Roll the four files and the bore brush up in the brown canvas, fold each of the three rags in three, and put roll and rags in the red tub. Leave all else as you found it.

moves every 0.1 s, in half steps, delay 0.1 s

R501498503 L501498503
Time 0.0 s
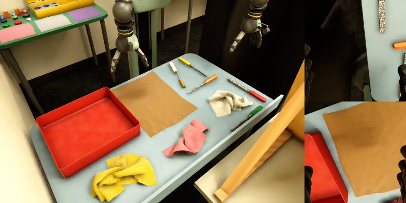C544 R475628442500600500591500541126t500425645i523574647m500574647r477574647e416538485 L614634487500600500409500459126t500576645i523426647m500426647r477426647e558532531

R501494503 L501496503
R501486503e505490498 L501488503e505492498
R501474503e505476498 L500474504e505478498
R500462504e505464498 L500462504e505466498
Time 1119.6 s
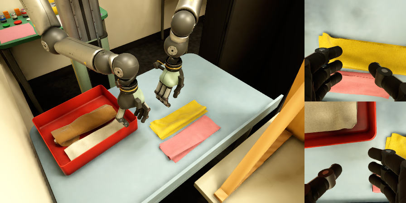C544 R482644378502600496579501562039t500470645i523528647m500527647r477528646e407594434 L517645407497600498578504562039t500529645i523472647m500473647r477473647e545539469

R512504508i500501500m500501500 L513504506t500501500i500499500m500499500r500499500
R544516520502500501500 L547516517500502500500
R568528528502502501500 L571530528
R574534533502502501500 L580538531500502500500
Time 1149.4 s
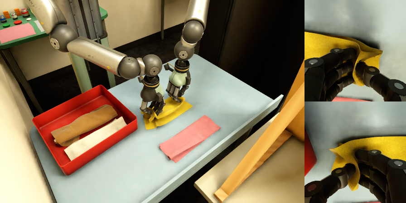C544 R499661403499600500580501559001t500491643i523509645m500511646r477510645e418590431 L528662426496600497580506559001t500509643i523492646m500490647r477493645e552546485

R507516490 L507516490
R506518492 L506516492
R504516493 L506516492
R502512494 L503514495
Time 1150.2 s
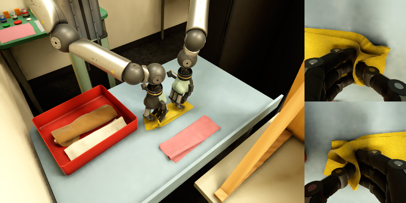C544 R502667400499600500581501559001t500491643i523509645m500511646r477510645e421587426 L530668422496600496580506559001t500509643i523492646m500490647r477493645e548550482

hold
R502482494 L502482494
R503464488499500497500 L505464489
R508448481 L508448481e511468488
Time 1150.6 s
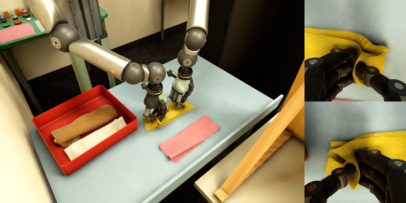C544 R502666399499600500581501559001t500491643i523509645m500511646r477510645e421586426 L531667422496600496580506559001t500509643i523492646m500490647r477493645e548549482

R507444478498500499500 L508440477
R510442473497500498500 L510440473
R510448473 L509446475
R512448472498500499500 L512448472
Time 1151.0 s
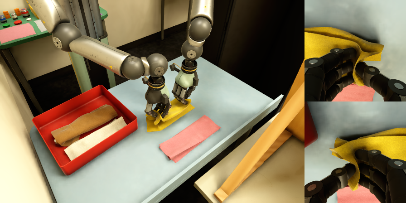C544 R505653394502600498581500559001t500491643i523509645m500511646r477510645e423586427 L533654416496600496580506559001t500509643i523492646m500490647r477493645e551542480

R512450472497500498500 L511450469
R508454474 L506454473
R499458476496500499500 L499456476
R486458474496500499500 L486460474
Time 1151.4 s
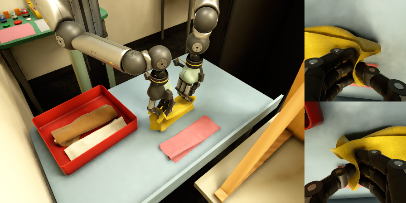C544 R507643388503600497580500559001t500491643i523509645m500511646r477510645e427584426 L536644410496600496580506559001t500509643i523492646m500490647r477493645e551537477

R474460471497498498500 L474462471500498500500
R462470467497498498500 L460468466
R453478462497498498500 L453476462500496500500
R450488460497496498500 L449486461
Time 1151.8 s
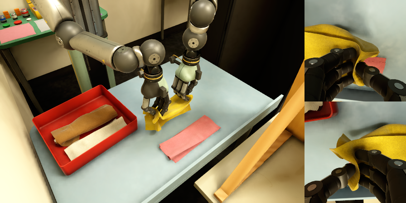C544 R501636381504600494580500560001t500491643i523509645m500511646r477510645e426585427 L530637403495600496580506560001t500509643i523492646m500490647r477493645e549534472

R448494459 L446494462500498500500
R446498459498498499500 L445498464e458500455
R449498461 L447498465499498502500
R459498471497500501500 L457496471
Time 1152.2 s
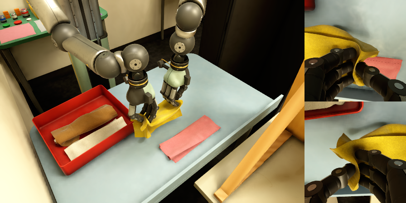C544 R490635371506600492579500562001t500491643i523509645m500511646r477510645e422587428 L519636394495600496579506561001t500509643i523492646m500490647r477493645e541534463

R472498481 L471500483
R485498490 L486498493
hold
hold
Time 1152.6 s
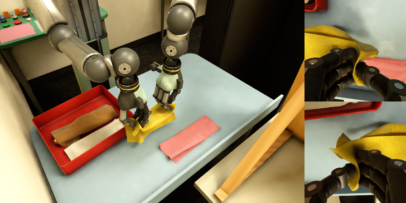C544 R485635367506599491579501562001t500491643i523509645m500511646r477510645e419588428 L513636390495600496578507562001t500509643i523492646m500490647r477493645e536535458

hold
hold
hold
hold
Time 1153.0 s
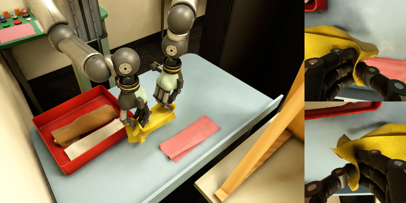C544 R486635367506599491579501562001t500491643i523509645m500511646r477510645e419588427 L513636391495600496578507562001t500509643i523492646m500490647r477493645e536535459

hold
L499498504
hold
hold
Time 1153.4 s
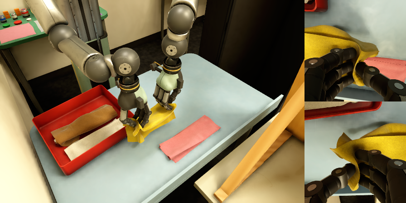C544 R486635367506599491579501562001t500491643i523509645m500511646r477510645e419588427 L513636391495600496578507562001t500509643i523492646m500490647r477493645e536535459

hold
hold
hold
hold
hold
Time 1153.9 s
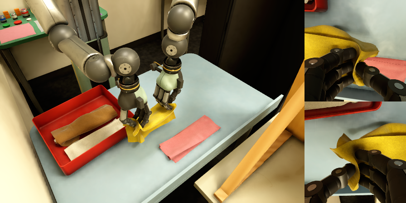C544 R486635367506599491579501562001t500491643i523509645m500511646r477510645e419588427 L513636391495600496578507562001t500509643i523492646m500490647r477493645e537535459

hold
hold
R489498498 L491498496499500502500
R481498490500498500500 L481500490
R467500481 L464500481499498502500
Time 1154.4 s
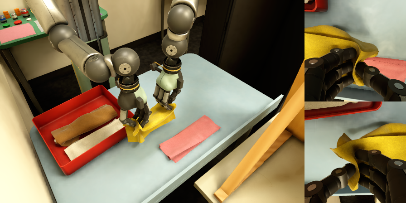C544 R485635367506599491579501562001t500491643i523509645m500511646r477510645e419588428 L513636390494600496578507562001t500509643i523492646m500490647r477493645e536535459

R455500470 L451500472
R442500461500498500500 L439500465
R435498457e494500487 L433500460499498502500
R429500455500498500500e492500483 L428500457
